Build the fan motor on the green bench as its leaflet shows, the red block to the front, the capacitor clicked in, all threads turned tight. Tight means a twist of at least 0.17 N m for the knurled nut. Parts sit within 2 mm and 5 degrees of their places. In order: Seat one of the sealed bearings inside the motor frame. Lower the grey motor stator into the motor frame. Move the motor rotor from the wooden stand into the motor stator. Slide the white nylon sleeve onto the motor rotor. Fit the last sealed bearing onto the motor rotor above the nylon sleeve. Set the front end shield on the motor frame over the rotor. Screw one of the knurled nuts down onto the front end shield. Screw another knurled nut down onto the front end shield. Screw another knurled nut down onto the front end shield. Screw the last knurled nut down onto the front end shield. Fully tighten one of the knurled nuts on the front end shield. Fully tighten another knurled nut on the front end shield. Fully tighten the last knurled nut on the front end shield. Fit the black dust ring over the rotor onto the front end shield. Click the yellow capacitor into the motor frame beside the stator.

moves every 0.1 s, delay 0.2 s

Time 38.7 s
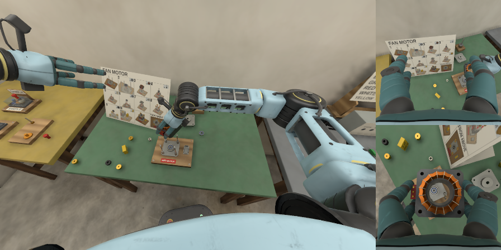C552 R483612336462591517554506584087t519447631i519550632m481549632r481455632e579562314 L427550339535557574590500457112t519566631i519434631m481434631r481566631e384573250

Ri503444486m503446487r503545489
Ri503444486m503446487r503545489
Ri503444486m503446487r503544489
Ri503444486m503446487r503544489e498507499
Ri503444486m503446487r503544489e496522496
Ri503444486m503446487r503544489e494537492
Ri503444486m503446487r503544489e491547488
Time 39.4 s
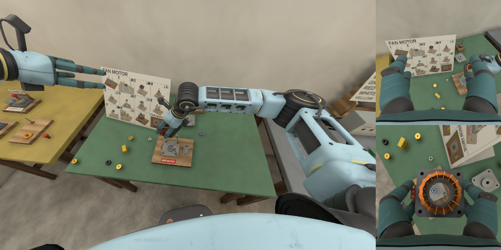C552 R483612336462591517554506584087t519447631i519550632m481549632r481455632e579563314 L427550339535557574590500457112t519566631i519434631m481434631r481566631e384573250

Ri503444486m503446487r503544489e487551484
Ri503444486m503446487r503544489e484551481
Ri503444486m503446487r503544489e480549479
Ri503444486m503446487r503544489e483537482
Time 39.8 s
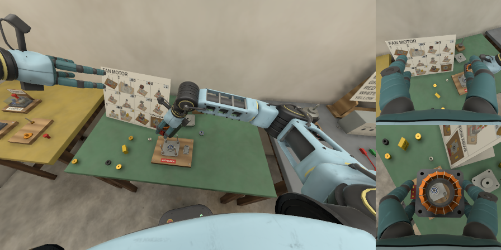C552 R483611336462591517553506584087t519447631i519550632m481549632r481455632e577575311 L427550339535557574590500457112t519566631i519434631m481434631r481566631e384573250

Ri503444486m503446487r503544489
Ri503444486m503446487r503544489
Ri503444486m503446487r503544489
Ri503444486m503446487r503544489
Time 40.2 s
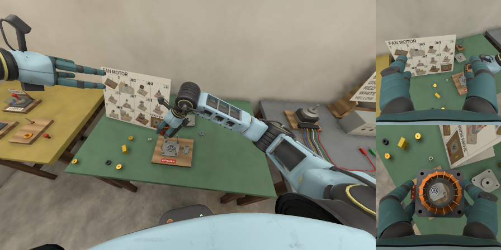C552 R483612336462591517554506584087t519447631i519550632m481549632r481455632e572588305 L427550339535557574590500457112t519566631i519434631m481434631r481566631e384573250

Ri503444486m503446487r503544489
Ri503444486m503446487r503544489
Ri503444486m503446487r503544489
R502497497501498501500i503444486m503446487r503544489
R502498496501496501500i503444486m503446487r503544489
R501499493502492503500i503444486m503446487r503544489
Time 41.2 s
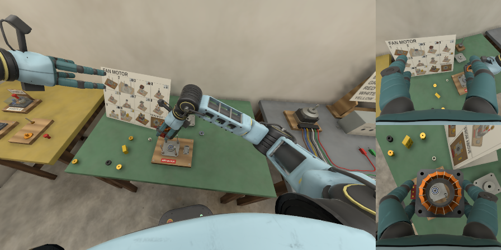C552 R482613334457589515543506590087t519447631i519550632m481549632r481456632e575590304 L427550339535557574590500457112t519566631i519434631m481434631r481566631e384573250

R501505488506480508500i503444486m503446487r504544489
R501506489506481508500i503444486m503446487r504544489
R501508489506483507500i503444486m504446487r504544489
R501510491504487505500i503444486m504446487r504544489
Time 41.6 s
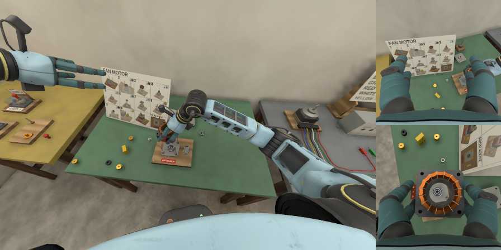C552 R482615331449585510525503597087t519447631i519550632m481549632r481456632e578591302 L427550339535557574590500457112t519566631i519434631m481434631r481566631e384573250

R501512493503491504500i504444486m504446487r504544489
R502510496i504444486m504446487r504544489
R502507497i504444486m504446487r504544489
R502503498i504444486m504446487r504544489
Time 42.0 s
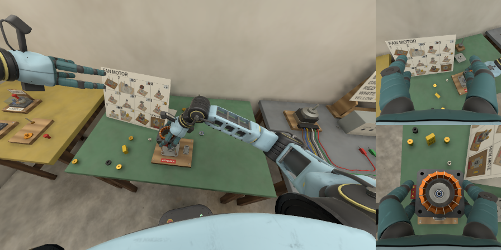C552 R482619329443582506511500599087t519447631i519550632m481549632r481455632e583593299 L427550339535557574590500457112t519566631i519434631m481434631r481566631e384573250

Ri504444486m504446487r504544489
Ri504444486m504446487r504544489
Ri504444486m504446487r504544489
Ri504444486m504446487r504544489
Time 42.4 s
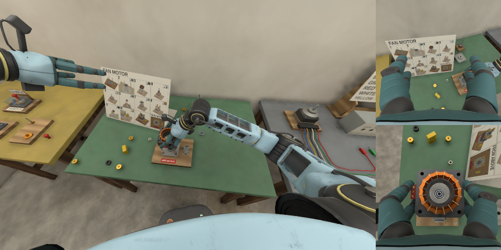C552 R482621329442582506510500599087t519447631i519550632m481549632r481455632e583594298 L427550339535557574590500457112t519566631i519434631m481434631r481566631e384573250

Ri504444486m504446487r504544489
Ri504444486m504446487r504544489
Ri504444486m504446487r504544489
Ri504444486m504446487r504544489
Ri504444486m504446487r504544489
Ri504444486m504446487r504544489
Ri504444486m504446487r504544489
Ri504444486m504446487r504544489
Ri504444486m504446487r504543489
R501497498i504444486m504446487r504543489
Ri504444486m504446487r504543489
Ri504444486m504446487r504543489
Ri504444486m504446487r504543489
Ri504444486m504446487r504543489
Ri504444486m504446487r504543489
Ri504444486m504446487r504543489
Ri504444486m504446487r504543489
R502497499501499500500i504444486m504446487r504543489
R503499500501498499500i504444486m504446487r505543489
R503501500i504444486m504446487r505543489
R503503500i504444486m504446487r505543489
R502503499i504444486m504446487r505543489
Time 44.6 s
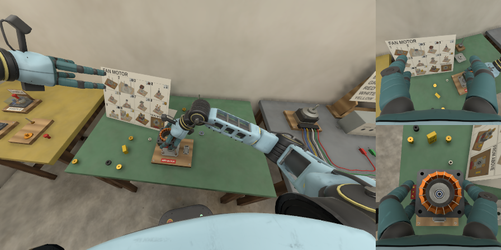C552 R482621329443582506509499600087t519447631i519550632m481549632r481456632e583593298 L427550339535557574590500457112t519566631i519434631m481434631r481566631e384573250

R502503499i504444486m504446487r505543489
R502502498i504444486m504446487r505543489
Ri504444486m505446487r505543489
Ri504444486m505446487r505543489
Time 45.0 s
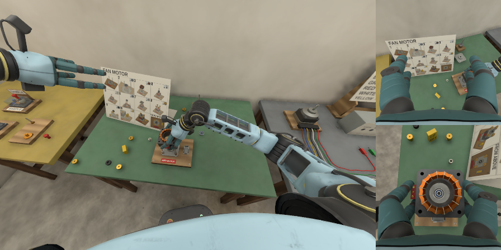C552 R482623329443582506509499600087t519447631i519550632m481549632r481456632e583594298 L427550339535557574590500457112t519566631i519434631m481434631r481566631e384573250

R501497499i504444486m505446487r505543489
Ri505444486m505446487r505543489
Ri505444486m505446487r505543489
Ri505444486m505446487r505543489
R502498498i505444486m505446487r505543489
R502501498i505444486m505446487r505543489
R502506498i505444486m505446487r505543489
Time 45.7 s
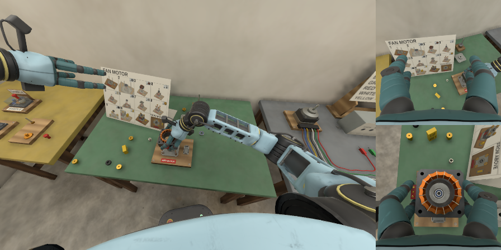C552 R482624329443582506509499600087t519447631i519550632m481549632r481456632e583594298 L427550339535557574590500457112t519566631i519434631m481434631r481566631e384573250

R502512499i505444486m505446487r505543489
R502517499i505444486m505446487r505543489e499508494
R502521499i505444486m505446487r505543489
R501521499i505444486m505446487r505543489
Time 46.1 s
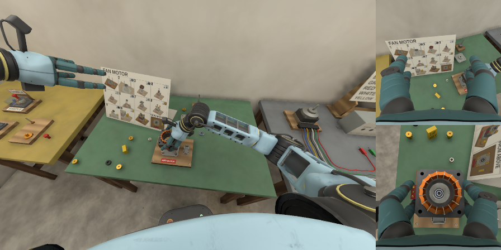C552 R482626329443582506509499600087t519447631i519550632m481549632r481456632e583594297 L427550339535557574590500457112t519566631i519434631m481434631r481566631e384573250

R501521499i505444486m505447487r505543489
R501518499i505444486m505447487r505543489
R502514499i505444486m505447487r505543489
R502510499i505444486m505447487r505543489
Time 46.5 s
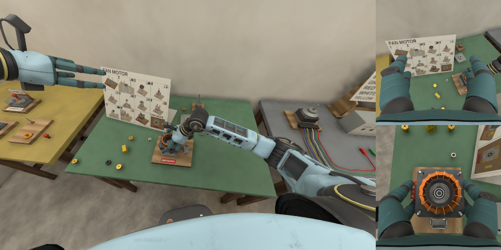C552 R482634329443582505509499600087t519447631i519550632m481549632r481455632e583597295 L427550339535557574590500457112t519566631i519434631m481434631r481566631e384573250

R502505499i505444486m505447487r505543489
Ri505444486m505447487r505543489
R502499499i505444486m505447487r505543489
Ri505444486m505447487r505543489
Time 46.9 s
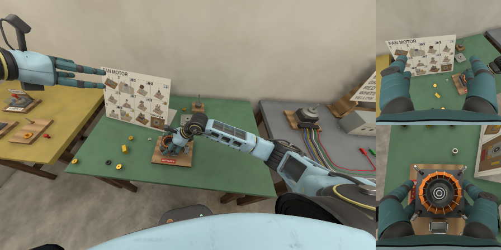C552 R482638329443582506509499600087t519447631i519550632m481549632r481456632e583598294 L427550339535557574590500457112t519566631i519434631m481434631r481566631e384573250

Ri505444486m505447487r505543489
R501498499i505444486m505447487r505543489
Ri505444486m505447487r505543489
Rt499541496i503446488m503448489r503541490
R501500499t499520501i503473499m503474499r502521498
Rt500499500i500501500m500501500r500499500
Rt500498500i500502500m500502500r500498500
Rt500496500i500504500m500504500r500496500
Rt500491500i500510500m500511500r500485500
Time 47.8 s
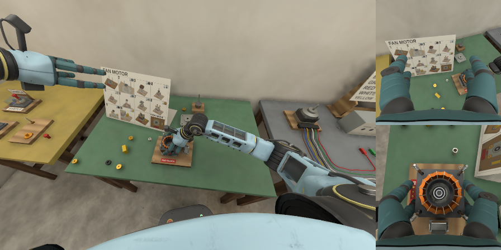C552 R482638329443582506509499600091t519445631i519552631m481551632r481454632e583598294 L427550340535557574590500457112t519566631i519434631m481434631r481566631e384573250

Rt500490500i500511500m500512500r500482499
Rt499496500i500507499m500508499r500481497
Rr500491498
Rr500499500
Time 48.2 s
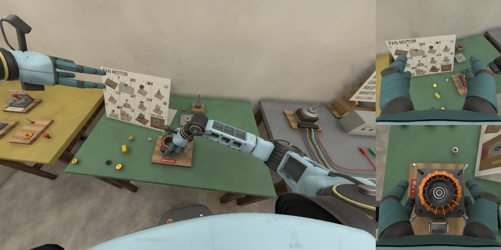C552 R482638329443582506509499600109t519436631i519561631m481561632r481441632e583598294 L427550340535557574590500457112t519566631i519434631m481434631r481566631e384573250

Rt500501500
Rr500503500
Rr500502500
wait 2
R500493499
R501486499
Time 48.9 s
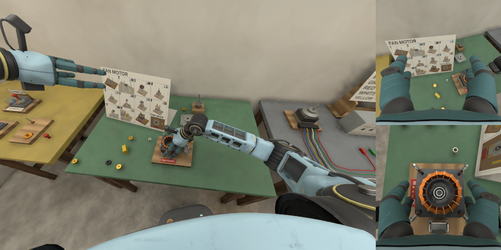C552 R482638329443582506509499600108t518438631i519562631m481562631r481438631e583598294 L427550340535557574590500457112t519566631i519434631m481434631r481566631e384573250

R501472499
R501460499
R501450499
R501444499
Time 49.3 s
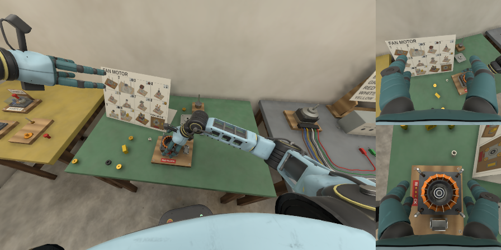C552 R482631329443582506509499600108t518438631i519562631m481562631r481438631e583596296 L427550340535557574590500457112t519566631i519434631m481434631r481566631e384573250

R501442499
R501441499t500506500i500493500m500493500r500506500e492483516
R501440499t500512500i500487500m500487500r500512500e490483517
R501441499t500512500i500487500m500487500r500512500
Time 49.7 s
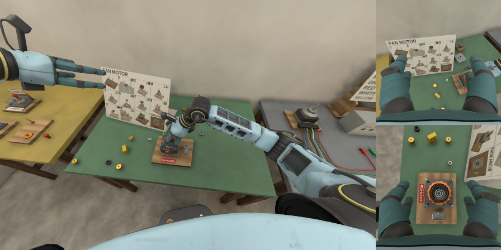C552 R482616329443582506509499600108t518438631i519562631m481562631r481438631e583592299 L427550340535557574590500457112t519566631i519434631m481434631r481566631e384573250

R501442499t500512500i500487500m500488500r500511500
R501446499t500512493i500487492m500488493r500511496
R501455499t500513488i500486487m500487488r500511490
R501468499t500517483i500483483m500483483r500514486
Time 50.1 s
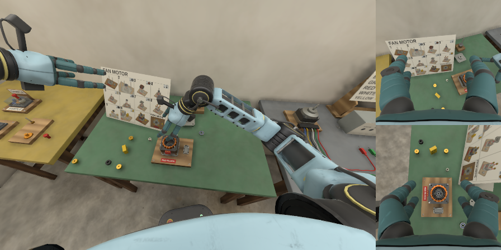C552 R482596329443582506509499600074t519455630i519545630m481546630r481453631e579585306 L427550340535557574590500457112t519566631i519434631m481434631r481566631e384573250

R501480499t500514486i500487486m500486485r500515484
Rt500510489i500490489m500489488r500513486
Rt500507494i500492493m500491493r500510490
Rt500502497i500498497m500497497r500507494
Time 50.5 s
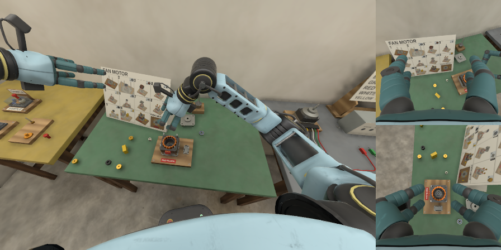C552 R482588329443582506509499600042t519472614i519529614m481530615r481468617e577582308 L427550340535557574590500457112t519566631i519434631m481434631r481566631e384573250

Rt500503499i500497498m500497498r500502498
Rt500500499i500501500m500501500
Rt500504498i500494497m500495497r500505498
Rt500501500i500500499m500500499r500500499
R501500499t500505498i500493497m500493497r500507497
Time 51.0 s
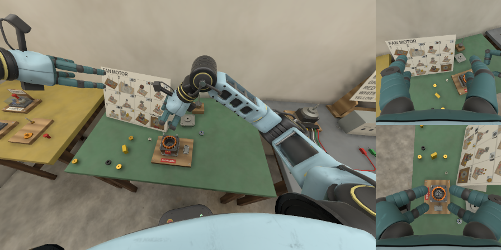C552 R482587329443582506509499600031t519477609i519524609m481524610r481476610e577581309 L427550340535557574590500457112t519566631i519434631m481434631r481566631e384573250

Rt500499501i500501501m500500501r500500501
Rm500501501r500500501
Rr500498501
hold
hold
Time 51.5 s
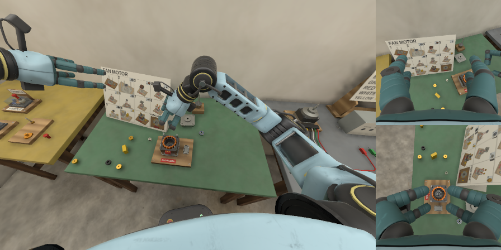C552 R482588329443582506509499600029t519477609i519523609m481522609r481478609e577581309 L427550340535557574590500457112t519566631i519434631m481434631r481566631e384573250

hold
R499499498500498501500
R493497494500496504500e500498501
R485494488500491508500e501494502
R476489481499487513500e503489504
R468484474498484518500e504485506
R463478469496482523500e505480507
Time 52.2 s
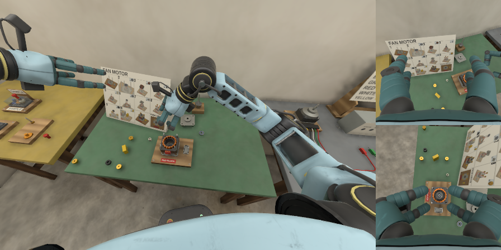C552 R480587328441580503505499600030t519477609i519523609m481523609r481477609e577581309 L427550340535557574590500457112t519566631i519434631m481434631r481566631e384573250

R460472467495482528500e507476508
R460465471493485532500e509472508
R463460480492491536500e511469507
R468455496491500538500e514468505
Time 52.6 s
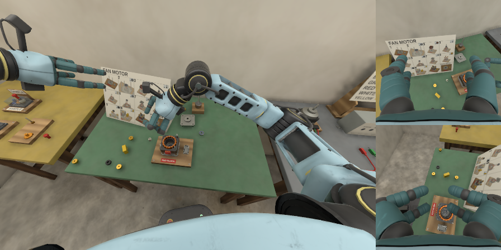C552 R467580317424563487484501599030t519477609i519523609m481523609r481477609e579573312 L427550340535557574590500457112t519566631i519434631m481434631r481566631e384573250

R475453519490510539500e515467503
R486455545491522538500e514464502
R499460573493534535500e515465500
R518470598496546529500e516464498
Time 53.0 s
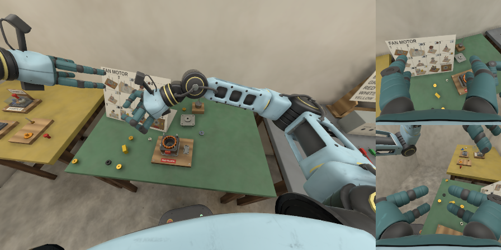C552 R457568315408533480480503598030t519477609i519523609m481523609r481477609e582565313 L427550340535557574590500457112t519566631i519434631m481434631r481566631e384573250

R539481616498555522500e517467496
R563492624500561515500
R585502624501565508500
R603510614502566501500
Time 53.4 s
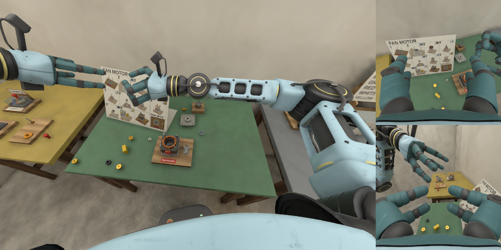C552 R458556341402499518518509598030t519477609i519523609m481523609r481477609e587553313 L427550340535557574590500457112t519566631i519434631m481434631r481566631e384573250

R612514597501563496500e512474492
R614515576500558492500e511478492
R607514556499551490500e510480492
R592512538499542491500e506484494
